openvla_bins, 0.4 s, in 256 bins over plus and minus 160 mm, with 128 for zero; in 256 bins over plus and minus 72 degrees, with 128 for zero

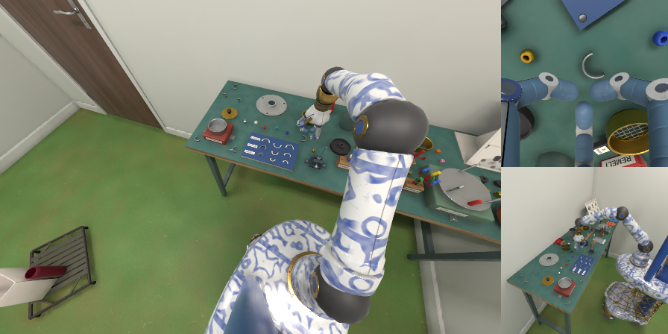R 261 -151 745, -1 48 88, -15 -87 48, 14, tips 0 -15 132, 13 7 132, -13 7 133. Base. Camera 626, 0 -49 -87

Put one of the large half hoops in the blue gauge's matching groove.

129 130 131 127 128 128 28 128 127 128 130 129 128 127 129 128 128 128 128
